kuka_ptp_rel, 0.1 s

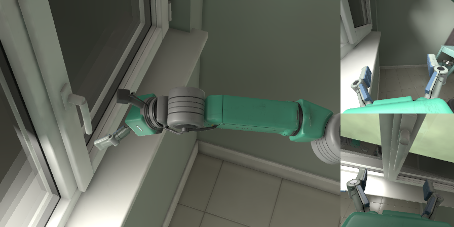R joints 117 11 84 58 89 53 28, 749 -32 1371, 74 35 -58, 43 -90 0, 116. L joints 116 40 24 97 57 -55 52, 546 191 1076, 21 -97 -9, -91 -23 34, 116. Torso joints 393. Camera 156 350 2355, 42 -40 -81, -71 -71 -1

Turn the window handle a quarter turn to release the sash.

R: PTP_REL {A1 -1.40, A2 -1.89, A3 0.05, A4 -3.40, A5 0.24, A6 -0.89, A7 -1.76}
R: GRIP(76.0)
L: PTP_REL {A1 0.07, A2 0.04, A3 -0.01, A4 0.13, A5 0.01, A6 0.07, A7 -0.06}
